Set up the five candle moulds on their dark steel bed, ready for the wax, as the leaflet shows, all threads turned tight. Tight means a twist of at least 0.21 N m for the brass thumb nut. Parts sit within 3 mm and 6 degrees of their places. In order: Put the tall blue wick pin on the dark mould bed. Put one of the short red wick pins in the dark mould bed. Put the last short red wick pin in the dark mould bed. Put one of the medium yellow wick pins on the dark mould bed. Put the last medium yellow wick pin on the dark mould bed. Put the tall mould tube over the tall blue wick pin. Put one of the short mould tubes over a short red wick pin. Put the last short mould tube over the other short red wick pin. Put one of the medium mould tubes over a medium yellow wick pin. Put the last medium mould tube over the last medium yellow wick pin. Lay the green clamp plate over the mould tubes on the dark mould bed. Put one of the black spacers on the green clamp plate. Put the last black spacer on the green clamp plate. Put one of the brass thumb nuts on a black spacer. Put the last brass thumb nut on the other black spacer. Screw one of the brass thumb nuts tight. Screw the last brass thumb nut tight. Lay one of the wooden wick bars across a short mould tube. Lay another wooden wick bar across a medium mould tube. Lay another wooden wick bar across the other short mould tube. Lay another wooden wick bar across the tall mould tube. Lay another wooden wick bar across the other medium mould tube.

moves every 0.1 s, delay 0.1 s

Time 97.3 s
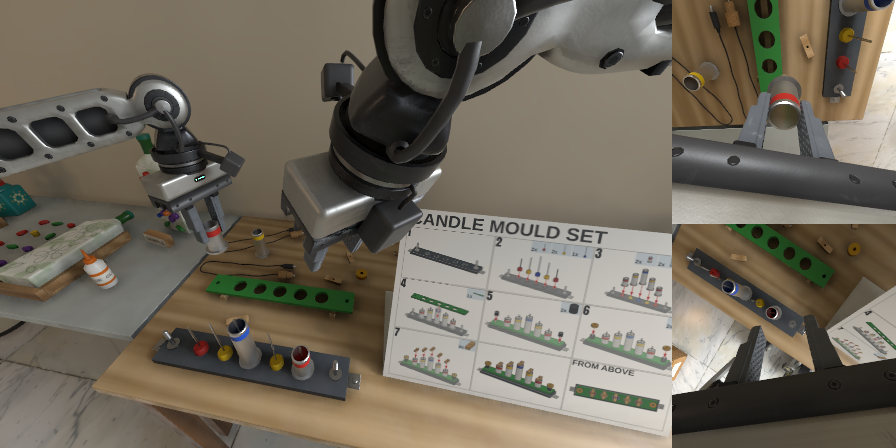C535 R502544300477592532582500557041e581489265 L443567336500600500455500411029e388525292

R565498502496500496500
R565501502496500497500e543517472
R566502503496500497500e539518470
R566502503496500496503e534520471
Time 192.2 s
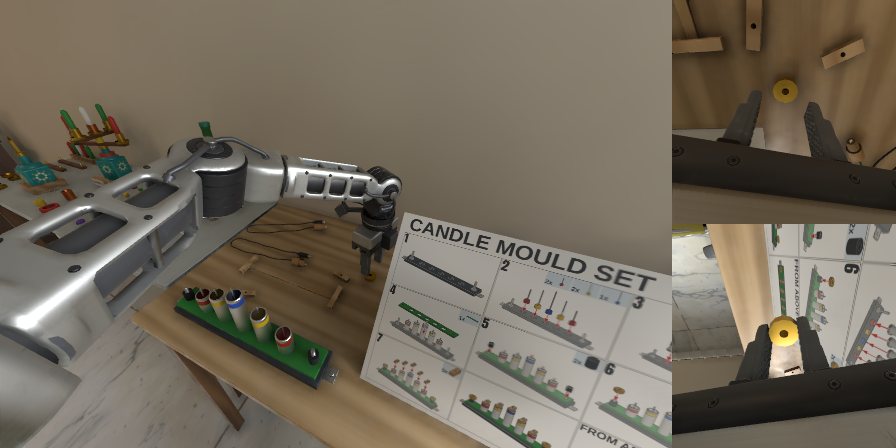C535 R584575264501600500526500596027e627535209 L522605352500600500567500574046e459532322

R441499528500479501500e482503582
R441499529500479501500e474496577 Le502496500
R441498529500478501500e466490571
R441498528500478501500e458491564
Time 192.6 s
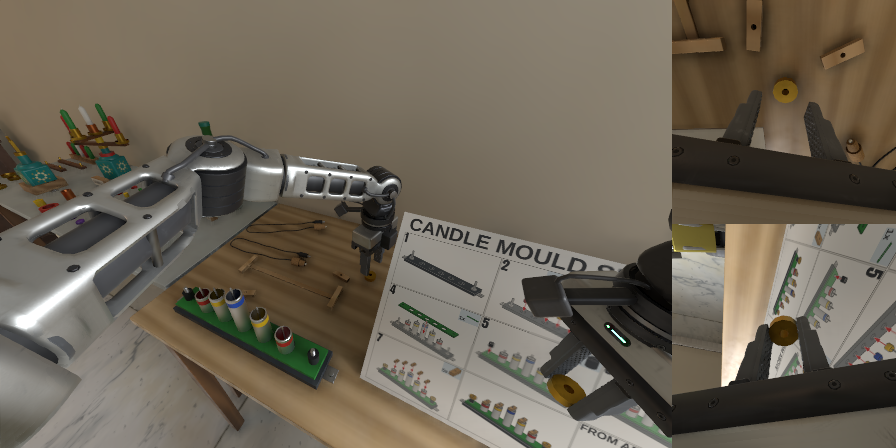C535 R558574277501600500493500600027e621536244 L522605352500600500567500574046e459531321

R441499528500479501500e453495557
R441499528501479501500e452484547
R445499527501480501500e452484538
R451498525500482501500e455491530
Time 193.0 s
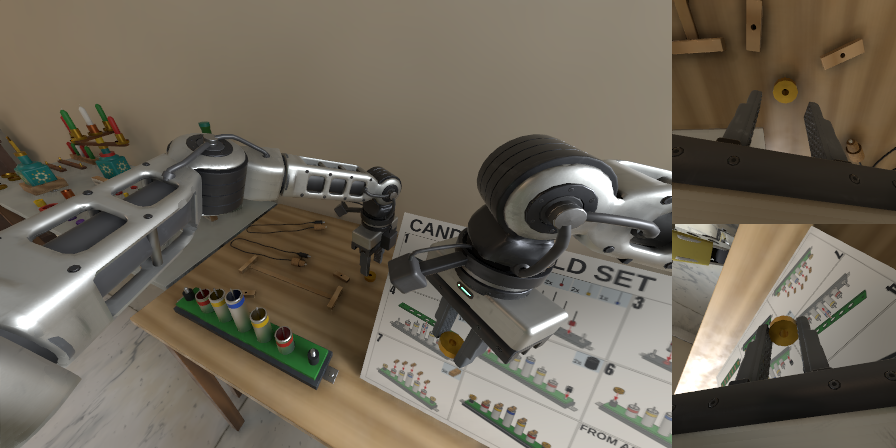C535 R533574289501600500461501592027e601530270 L522605352500600500567500574046e460531321

R464499519500486501500
R478500512501492501500
R490500506501496501500
hold
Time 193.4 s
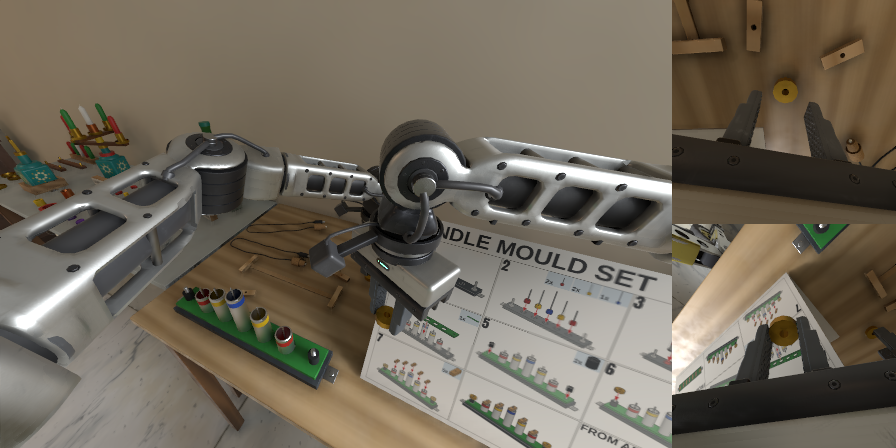C535 R516573298500600500443500582027e586528280 L522605352500600500567500574046e460531321

hold
hold
L500506500500501500500
L500513501
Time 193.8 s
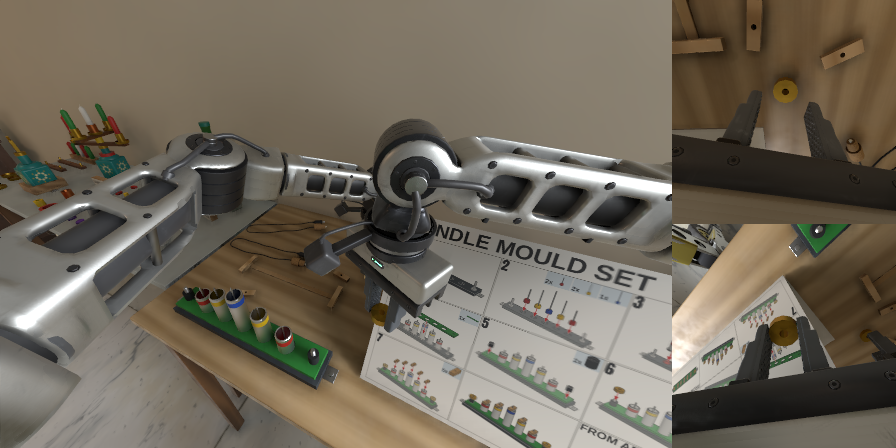C535 R516573298500600500442500581027e585528280 L522605353500600500567500574046e460531322

L500519501
L500520501
L500516500
L501510500
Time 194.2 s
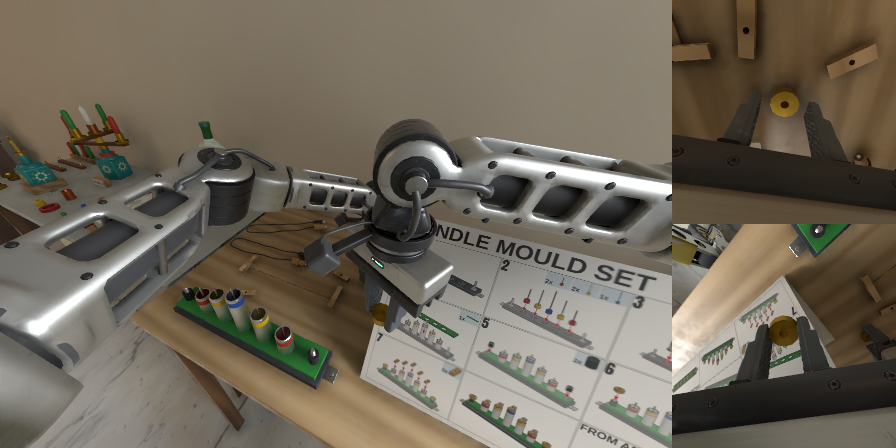C535 R516573298500600500442500581027e585528280 L522613353500600500567500574046e461535321

L500505500
hold
hold
L500500500500501500460
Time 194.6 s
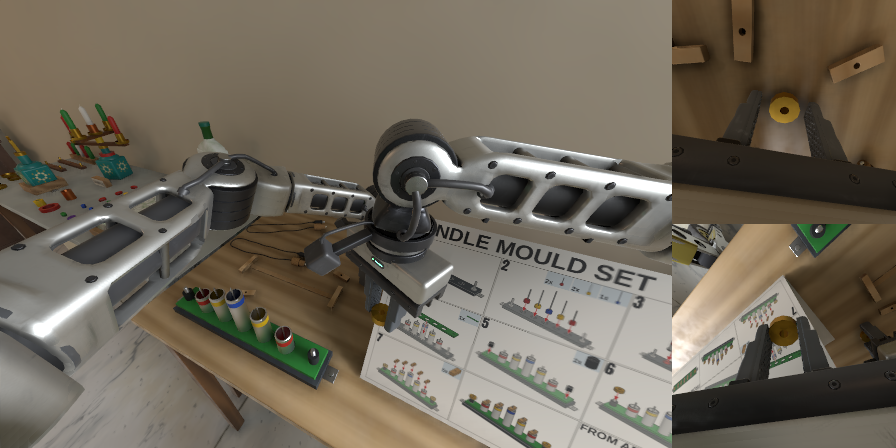C535 R516573298500600500442500581027e585528280 L522615353500600500567500574046e461537321

L501500500500501500460
L500500500500500500471
hold
L500500500
hold
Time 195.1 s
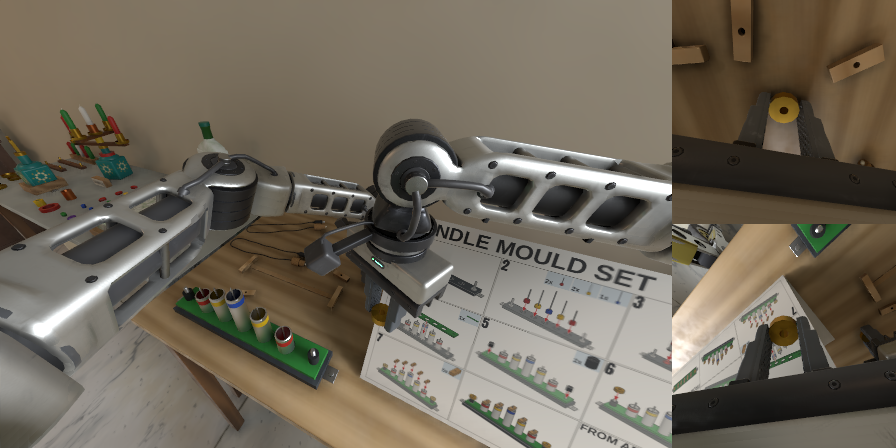C535 R516573298500600500442500581027e585528280 L522615353500600500568500573029e461537321

hold
R495501500500494500500 L500491500
R490503501500487500500 L498481500
R486505501500480500500 L486471498500498500500
R483507502500475500500 L471467495500495500500
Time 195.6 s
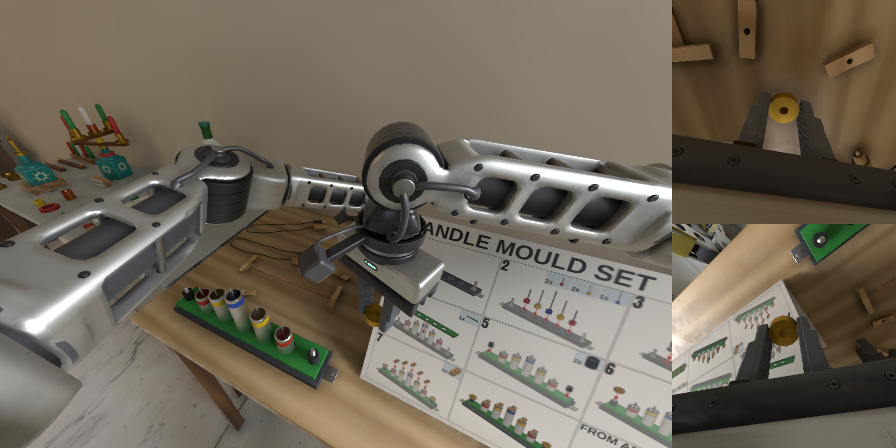C535 R513574298500600500432500573027e583528281 L521610353500600500568500574029e460534321

R480508502500472500500 L453473491500493500500
R480507502500472500500 L441483489499491500500
R481507502500472500500 L436488488499490500500
R481508502500472500500 L436488488499490501500
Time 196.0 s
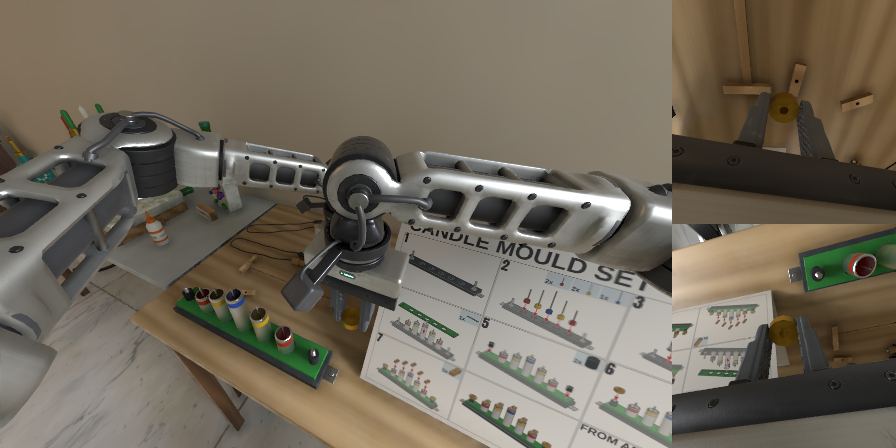C535 R504578299500600500408500538027e576531284 L499599349501600500558499581029e439525322

R481508501500472500500 L436488488499490501500
R481507501501472500500 L436488488499490500500e443493473
R480508502501472500500 L435488488500490500500
R481510502500473500500 L435487488500490501500
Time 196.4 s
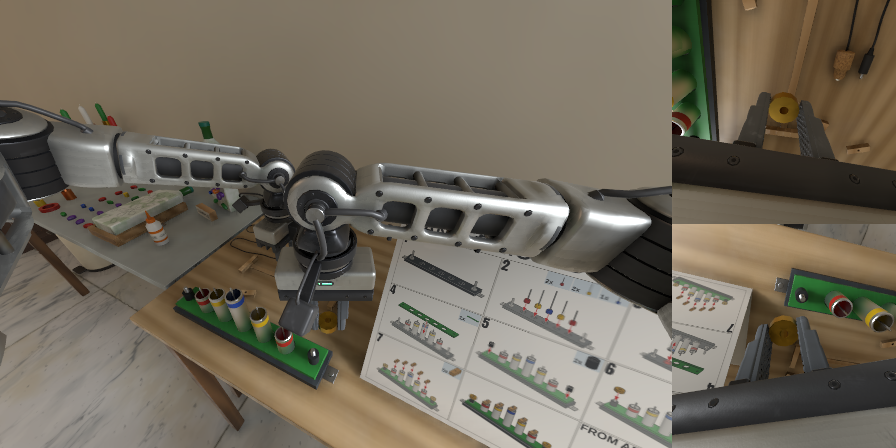C535 R496581300500600500400500496027e568532286 L471593344501600500545499589029e412521312

R485517501500478500500 L435488488499490501500
R490522501500485500500 L436488488499490501500
R495519500500492500500 L436488489500490501500
R499512500 L436489489500490501500
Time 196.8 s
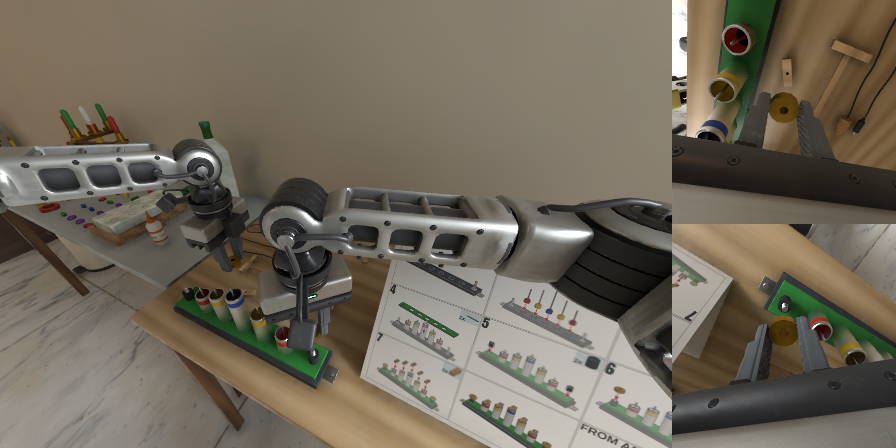C535 R490589301501600500406501467027e561536287 L443588339501600500531500595029e390525295

R500506500 L441496489499491501500
L450504491499492501500
L469512495500495501500
L489516499
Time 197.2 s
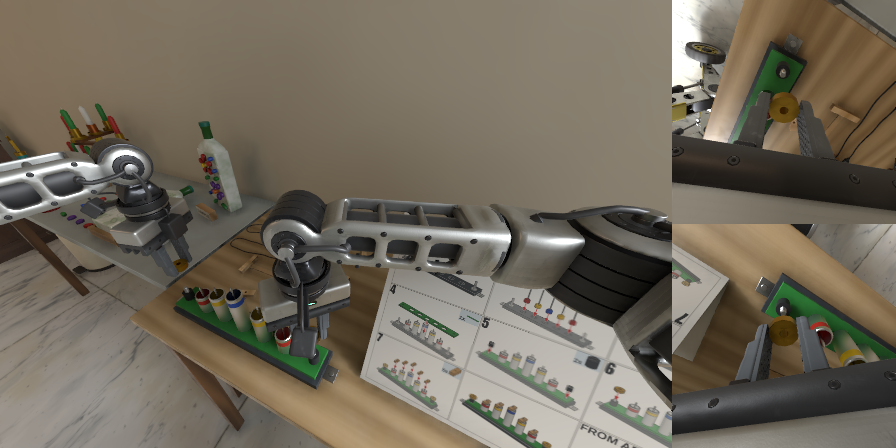C535 R490591301500600500406500466027e561537287 L420587335500600500519500598029e379534277

L499511500
hold
hold
hold
hold
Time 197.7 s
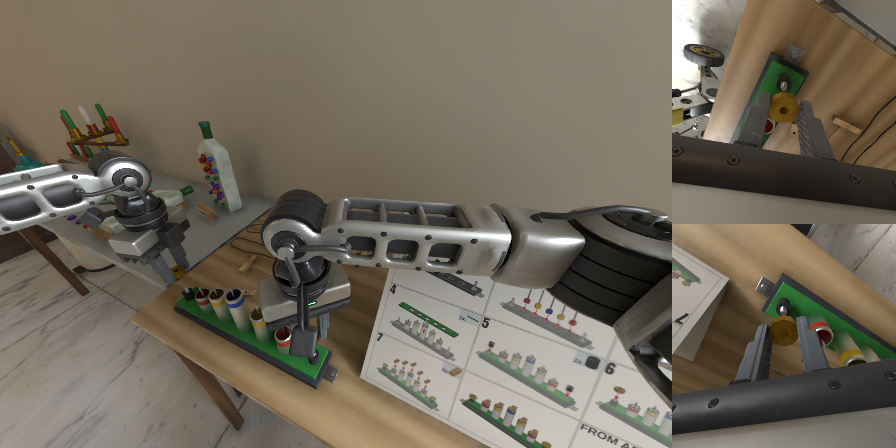C535 R490591301500600500406500466027e561537287 L419591335500600500518500598029e378535275

Re501487501
Re499474500
Re497468499
Re497467497
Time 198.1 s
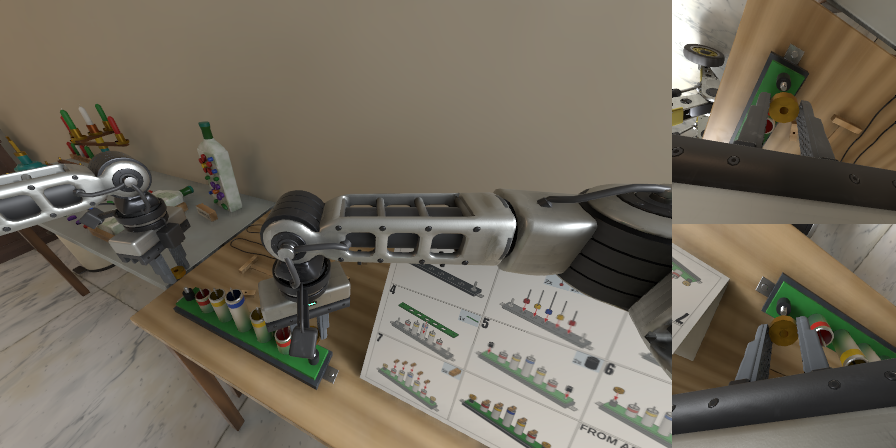C535 R490591301500600500406501466027e561532288 L419591335500600500518500598029e378535275

Re495468496
Re493470495
Re493479496 L500500500
hold
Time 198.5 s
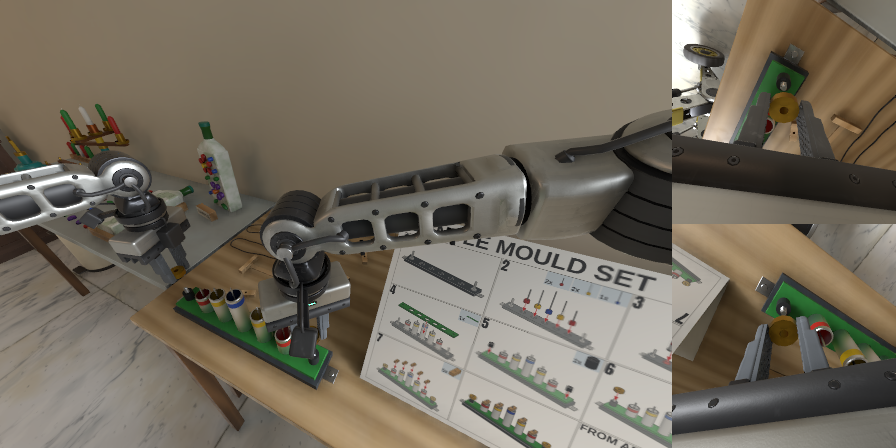C535 R490591301500600500406501466027e558518286 L419591335500600500518500598029e378535275

hold
R501506500 L500506500
R500513500 L500513500
R500518500 L500518500
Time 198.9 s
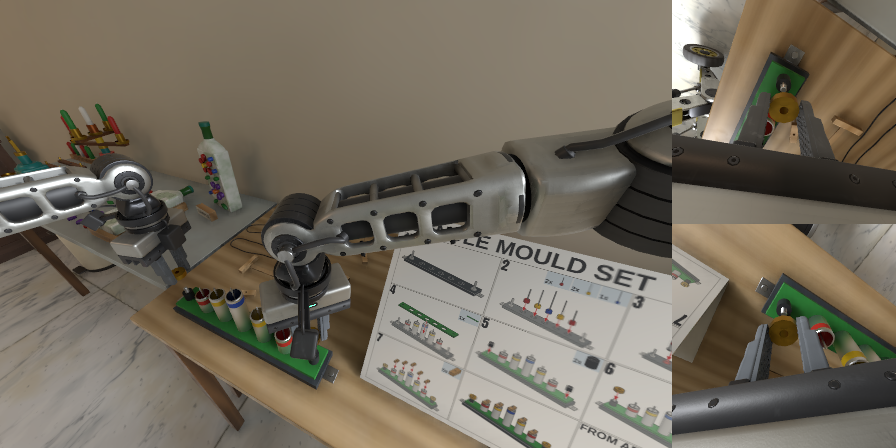C535 R490593301500600500406500467027e557516286 L419593335500600500518500598029e378535275

R500519500 L500519500
R500515501 L500515500
R500510500 L500510500
R500508500 L500508500
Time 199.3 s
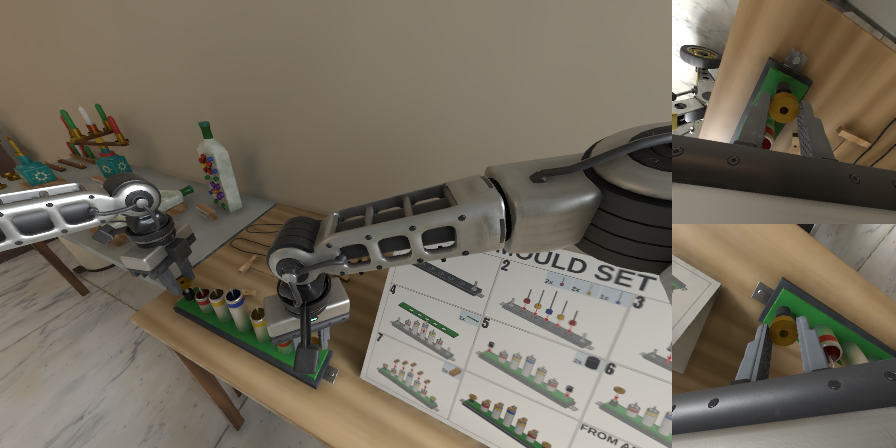C535 R490600301500600500406500466027e556521287 L419601335500600500518500598029e378535276

R500507500 L500507500
R500504500 L500504500
hold
hold
R500502500500525501500e498494499 L500502500500525500500
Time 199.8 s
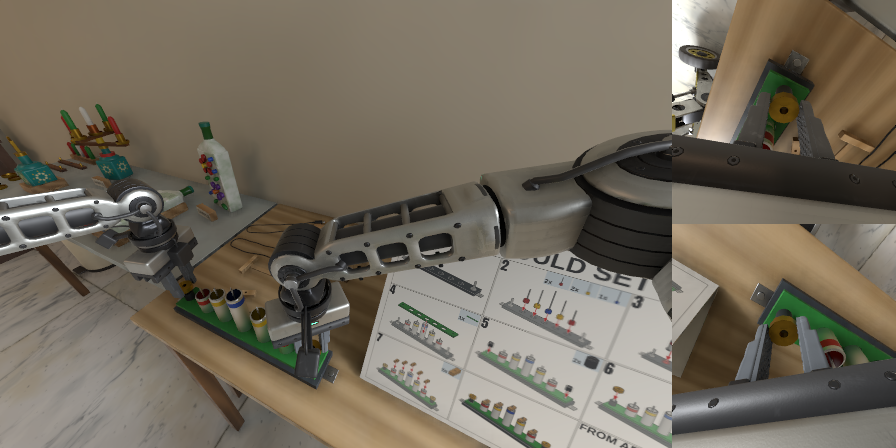C535 R490602301500600500406501467027e556522287 L419603335500600500518500598029e378535276

R500502499500550501500 L500502500500550500500
R500502499500558500500 L500502500500558500500
R500502499499559500500 L500502500500559500500
R500502499500559500500 L500502500500560500500
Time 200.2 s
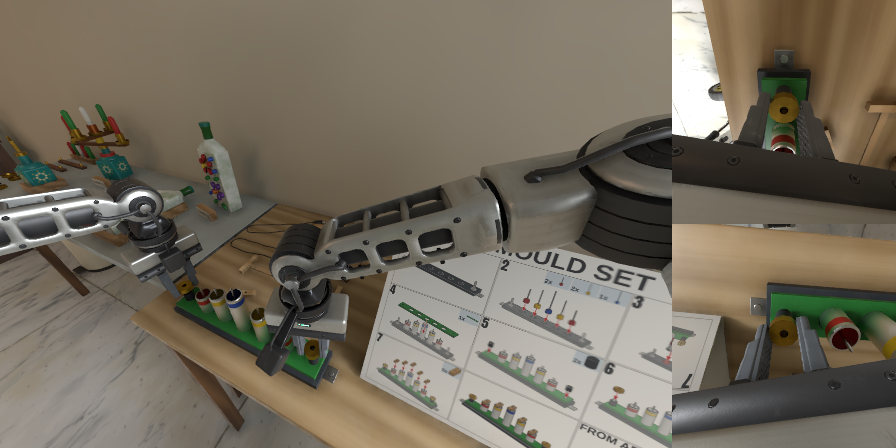C535 R490602301500600501403500524027e555519286 L419603335500600500570500572029e378535276

R500502499500559500500e493491498 L500502500500560500500
R500502499500559500500 L500502500500559500500
R500502499500559500500 L500502500500559500500
R500502499500559501500e493488496 L500502500500560500500
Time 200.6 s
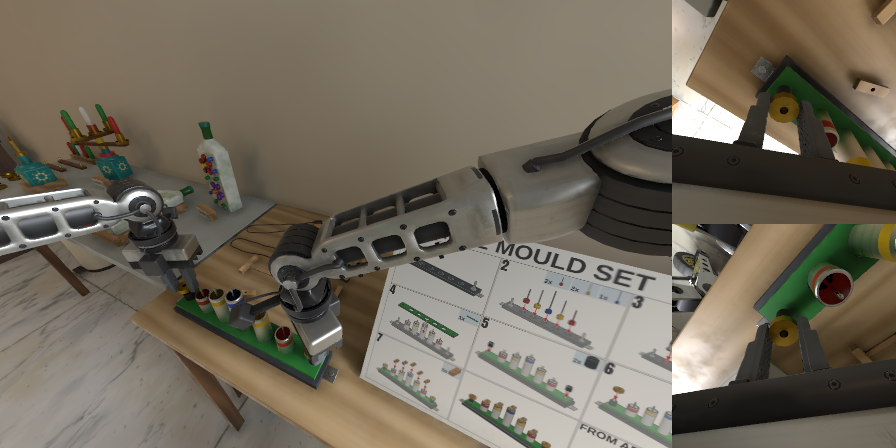C535 R490602301500600500458500591027e553515286 L419603335500600500600500491029e378535276

R500502499500559501500e497494498 L500502500501560500500
R500502499500560500500 L500502500501560500500
R500502499500560500500e501503501 L500502500500560501500
R500502499500559500500 L500502500500559501500
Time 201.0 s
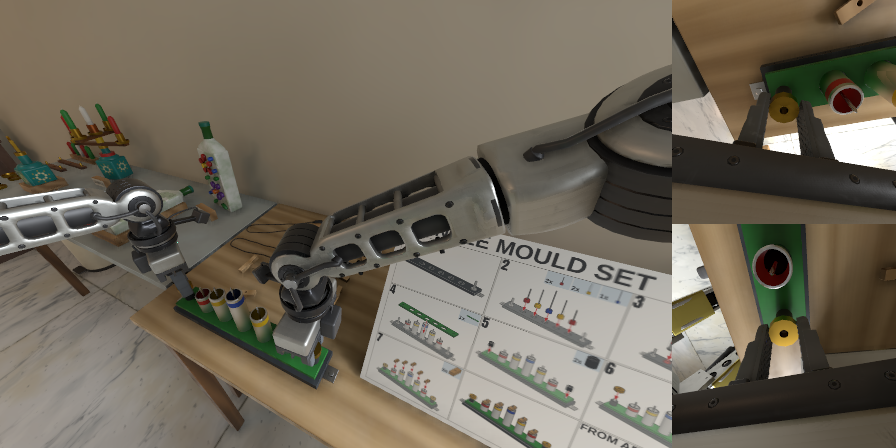C535 R490602301500600500545500589027e551512284 L419602335500600500555500416029e378535276

R500502499500559500500e500502501 L500502500500559500500
R500502499500559500500e500502501 L500502500500560500500
R500502499500559500500e499500500 L500502500500560500500
R500502499500559500500e500501500 L500502500500560500500
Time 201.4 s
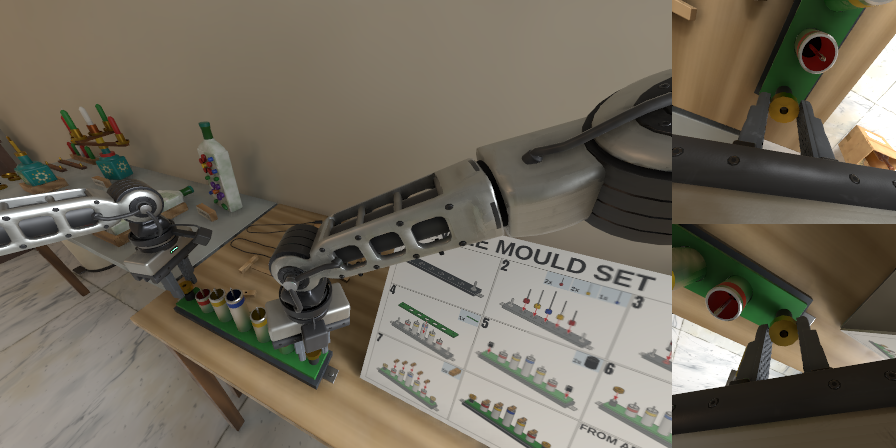C535 R490603301500600501598500521027e551513285 L419603335500600500469500405029e378535276

R499502499500560500500e500503501 L500502500500560500500
R499502499499560500500e501503501 L500502500500560500500
R499502499500559501500 L500502500500559500500
R500502499500559501500 L500502500500559500500
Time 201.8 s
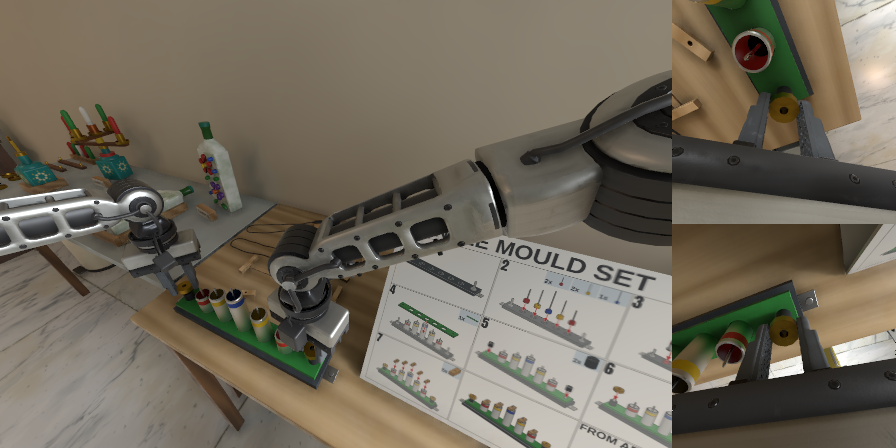C535 R490603301500600500578500437027e551513285 L419603335500600500406500466029e378535276

R500502499500555500500 L500502500500556500500
R500502499500534500500 L500502500500535500500
R500502499499513500500 L500502500500512500500
hold
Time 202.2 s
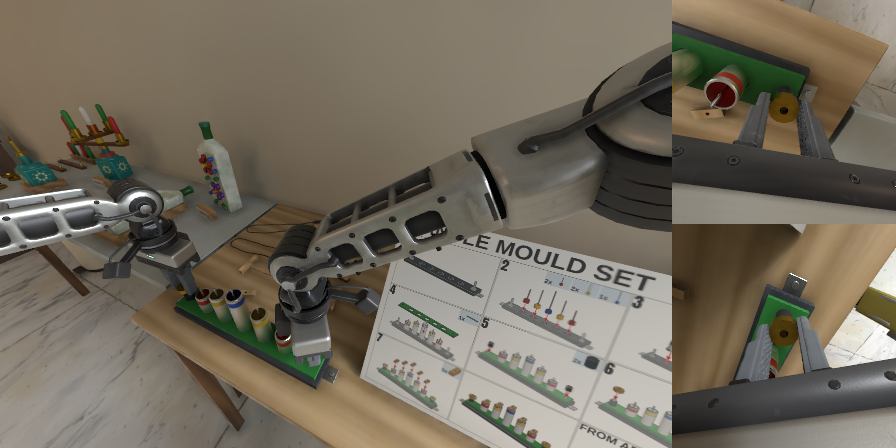C535 R490603301500600501516501401027e549509284 L419603335500600500407500537029e378535276

R500502499500500500500 L500502500500501500500
hold
hold
R500502499499500500513 L500502500500500500511
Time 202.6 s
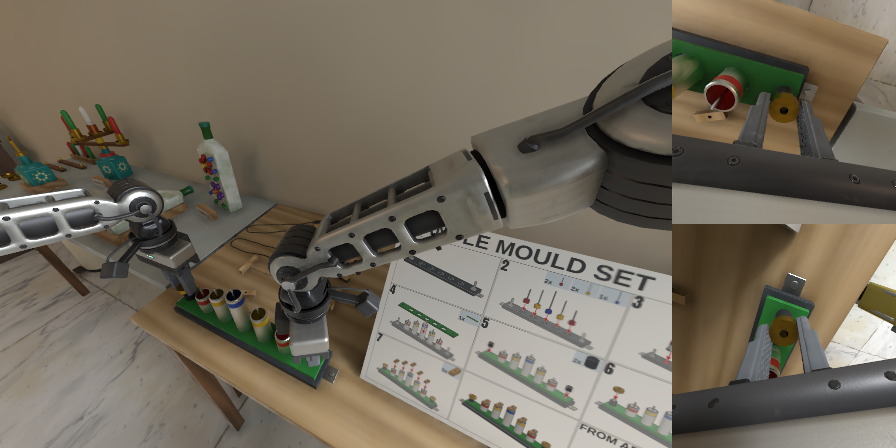C535 R490603301500600501514500401027e548509284 L419603335500600500408500539029e378535276

hold
hold
hold
R500500500501496500500 L500500500500496500500
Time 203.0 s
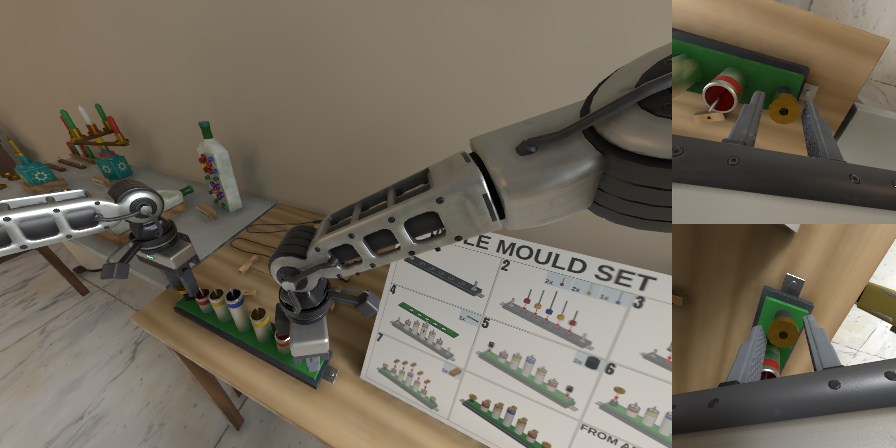C535 R490603301500600500514500401040e548510284 L419603335500600500408500539040e378535276

R500500500500477500500 L500500500500477500500
R500500500500456500500 L500500500500456500500
R500500501500446500500 L500500500500446500500
R500500500500444500500 L500500500500445500500
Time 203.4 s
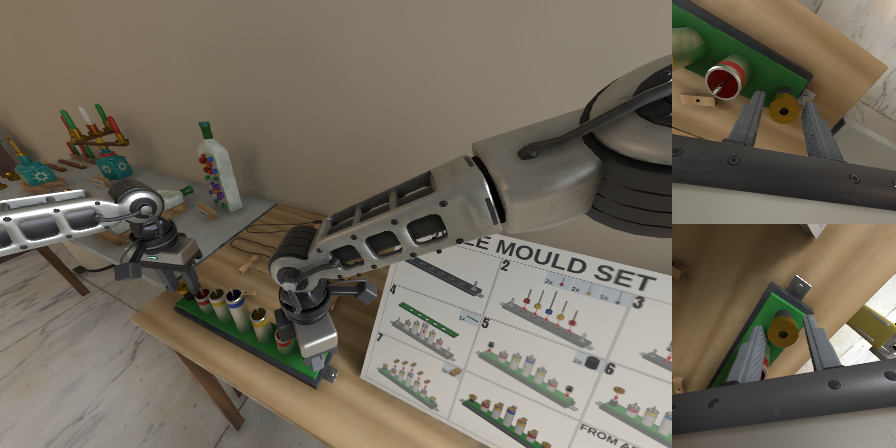C535 R490603301500600500546500411040e550512284 L419603335500600500400500506040e378535276

R500500500500445500500 L500500500500445500500
R500501500500445500500 L500500500500444500500
R500500500500445500500 L500500500500444500500
R500500500500445500500 L500500500500445500500
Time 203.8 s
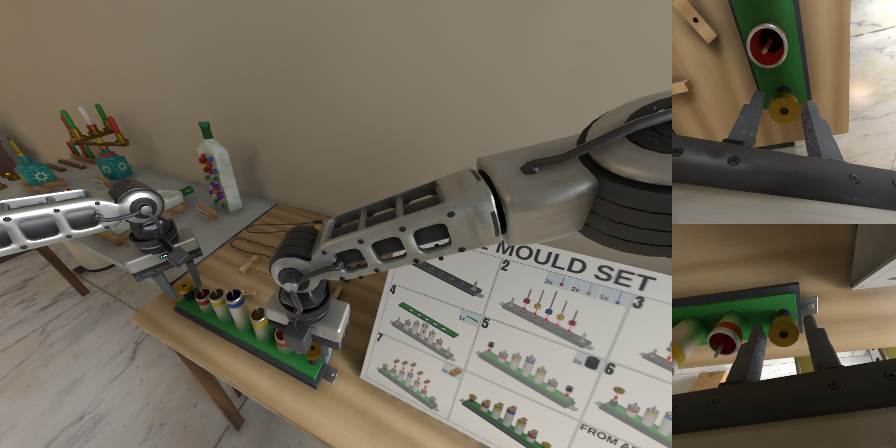C535 R490603301500600500597500476040e553517286 L419603335500600500430500429040e378535276

R500500500500444500500 L500500500500445500500
R500501500500444500500 L500500500500445500500
R500500500500445500500 L500500500501444500500
R500500500500445500500 L500500500500444500500
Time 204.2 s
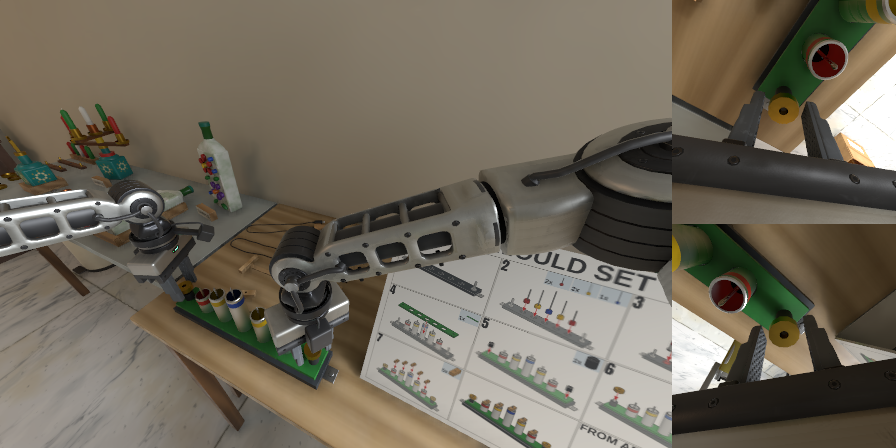C535 R490603301500600500582500557040e555521287 L419603335500600500506500400040e378535276

R500500500500445500500 L500500500500445499500
R500500500500445500500 L501500500500445499500
R500500500500444500500 L500500500500445500500
R500500500500444500500 L500500500500445500500
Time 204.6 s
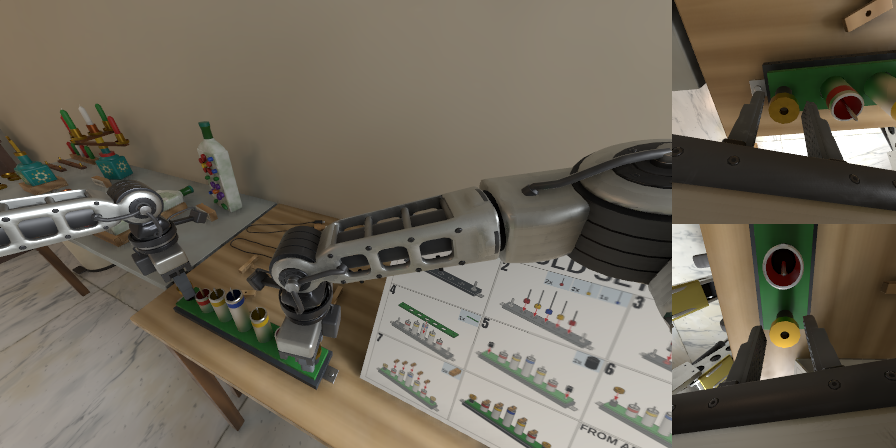C535 R490603301500600500512500599040e557524287 L419603334500600500579500439040e378535276

R500500500500445500500e501502500 L500501500500444500500
R500500500500445500500 L500500500500444500500
R500500500500444500500 L500499500500445500500
R500500500500444500500 L500500500500445500500
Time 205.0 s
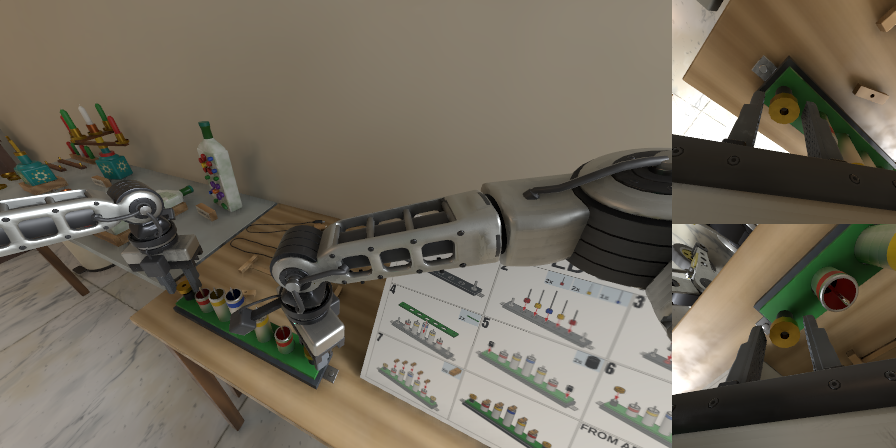C535 R490603301500600500434500575040e557525287 L419603335500600500598500519040e378535276

R500501500500445499500 L500501500500444500500
R500501500500445500500 L500500500500444499500
R500500500500445500500 L500500500500445499500
R500500500500445500500 L500500500499445500500
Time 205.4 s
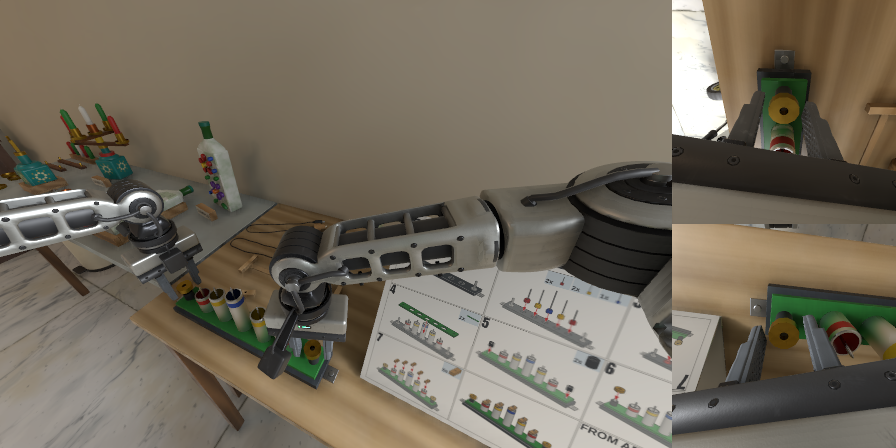C535 R490603301500600500400500500040e558528287 L419603335500600500551500586040e378535276

R500500500500444500500 L500500500499445500500
R500500500500448500460 L500500500500448500460
R500500500500468500500 L500500500500468500500
R499500500500489500500 L500500500500489500500
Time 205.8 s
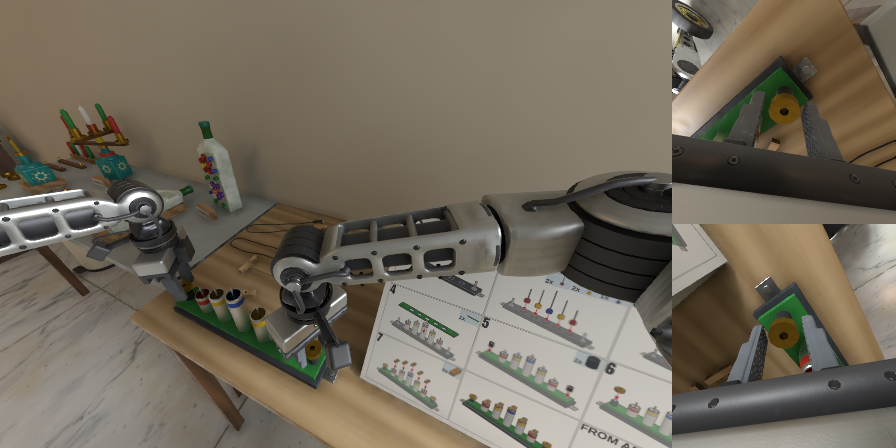C535 R490603301500600500432500426028e559530288 L419603335500600500472500596029e378535276

hold
R499500500500504500500 L500500500500504500500
R499500500500524500500e497495500 L500500500500524500500
R499500500500546500500 L500500500500545500500
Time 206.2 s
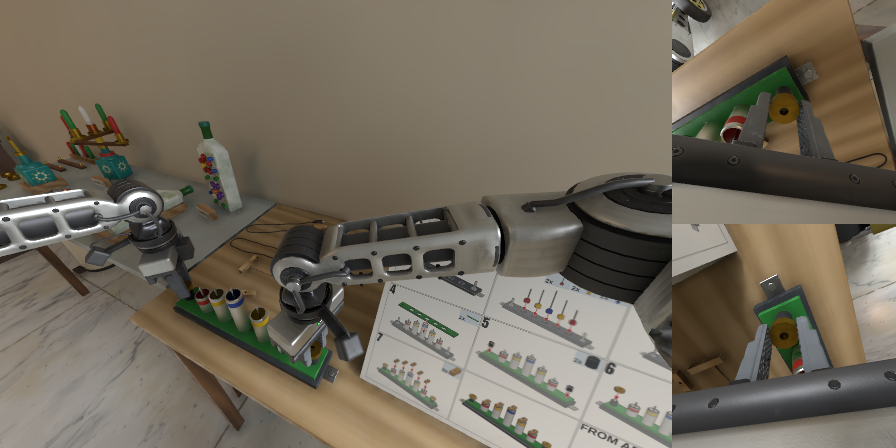C535 R490603301500600500438500421027e559530288 L419603335500600500465500594029e378535276

R499500500500555500500 L500500500500554500500
R499500500500556500500 L500500500500555500500
R500500500500557500500 L500500500500555500500
R500500500500557500500 L500500500500555500500
